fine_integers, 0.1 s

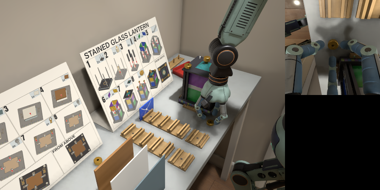R 259 81 821, 0 0 -100, 78 -63 0, 38, tips 0 -27 146, 23 14 146, -23 13 147. Base. Camera 158 774 1396, 39 -71 -58, -89 -46 -3
25907,8120,82135,28317,13547,-66,3804,0,-2730,14648,2327,1353,14607,-2324,1345,14687,0,0,0

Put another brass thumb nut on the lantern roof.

26004,8095,81685,28662,12802,-67,3808,0,-2671,14614,2407,1351,14624,-2314,1345,14692,4,11,0
